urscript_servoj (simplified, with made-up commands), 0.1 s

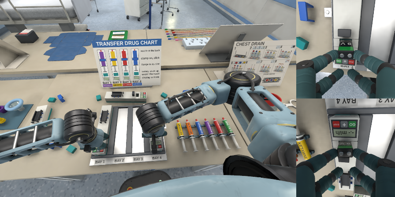R joints 74 33 -96 133 61 -99 21, 315 -92 106, 18 -15 -97, 19 98 -12, 22, tips 19 -20 131, 19 19 131, -19 15 129, -19 -12 129. L joints 62 52 -83 138 -119 99 -15, 321 160 103, 10 12 -99, -15 -98 -14, 22, tips 19 19 131, 19 -19 131, -19 -11 129, -19 11 129. Torso joints 679. Base. Camera 126 -17 612, 59 -14 -79, -24 -97 0
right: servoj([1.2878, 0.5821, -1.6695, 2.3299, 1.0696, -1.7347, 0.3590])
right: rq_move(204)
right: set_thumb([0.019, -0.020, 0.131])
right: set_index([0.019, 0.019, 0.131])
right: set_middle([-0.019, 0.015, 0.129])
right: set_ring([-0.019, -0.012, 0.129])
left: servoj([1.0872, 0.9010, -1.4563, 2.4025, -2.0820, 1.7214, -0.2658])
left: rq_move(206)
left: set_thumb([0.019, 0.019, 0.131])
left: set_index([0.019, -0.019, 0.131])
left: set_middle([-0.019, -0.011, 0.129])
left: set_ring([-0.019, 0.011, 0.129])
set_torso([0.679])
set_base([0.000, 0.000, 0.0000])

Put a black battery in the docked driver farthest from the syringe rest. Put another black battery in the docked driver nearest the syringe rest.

right: servoj([1.2804, 0.6059, -1.6664, 2.3211, 1.0767, -1.7081, 0.3306])
right: rq_move(238)
right: set_thumb([0.019, -0.013, 0.129])
right: set_index([0.019, 0.008, 0.128])
right: set_middle([-0.019, 0.010, 0.128])
right: set_ring([-0.019, -0.008, 0.128])
left: servoj([1.0823, 0.9064, -1.4518, 2.3808, -2.0647, 1.7033, -0.2896])
left: rq_move(240)
left: set_thumb([0.019, 0.014, 0.130])
left: set_index([0.019, -0.009, 0.128])
left: set_ring([-0.019, 0.010, 0.129])
set_base([0.000, 0.000, 0.0001])
